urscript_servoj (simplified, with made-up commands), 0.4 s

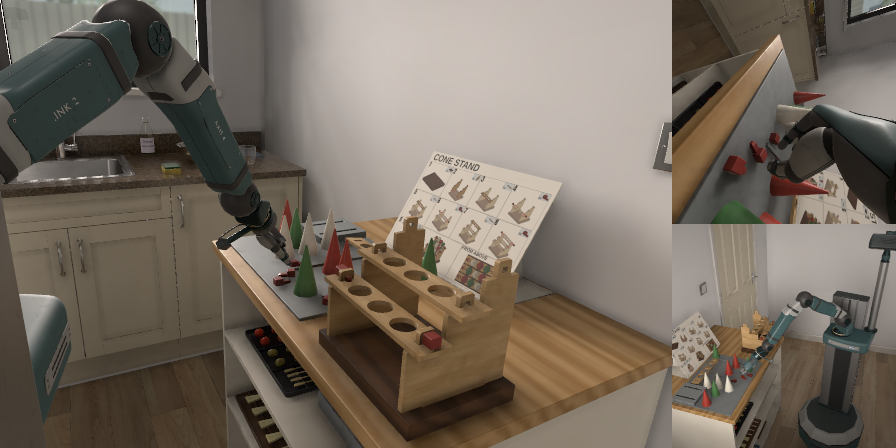R joints 41 52 92 -15 -47, 571 -456 59, -2 -57 -82, 100 -8 3, 10, tips 15 29 124, 16 65 125, 6 44 75. Torso joints 722. Base. Camera -439 -243 473, 90 -30 -31, -30 -95 4
servoj([0.7072, 0.9108, 1.6143, -0.2601, -0.8266])
rq_move(227)
set_thumb([0.015, 0.029, 0.124])
set_index([0.016, 0.065, 0.125])
set_middle([0.006, 0.044, 0.075])
set_torso([0.722])
set_base([0.000, 0.000, 0.0000])

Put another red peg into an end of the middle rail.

servoj([0.7049, 0.9380, 1.5907, -0.2668, -0.8248])
rq_move(226)
set_index([0.015, 0.066, 0.125])
set_middle([0.006, 0.043, 0.075])
set_base([0.000, 0.000, -0.0004])
